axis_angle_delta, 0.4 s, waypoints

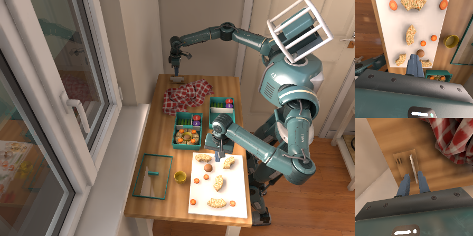R 609 -317 73, 0 -1 -100, 0 100 -1, 22. L 365 398 152, 1 0 -100, 98 -20 1, 0. Base. Camera 438 1136 1099, 9 -71 -70, -100 -10 -3

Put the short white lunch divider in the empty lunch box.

right position: 0.0 0.1 -2.4; rotation: -0.03 -1.00 0.01 0.5; gripper: 1.4
left rotation: -0.17 -0.36 -0.92 0.1; gripper: 0.0
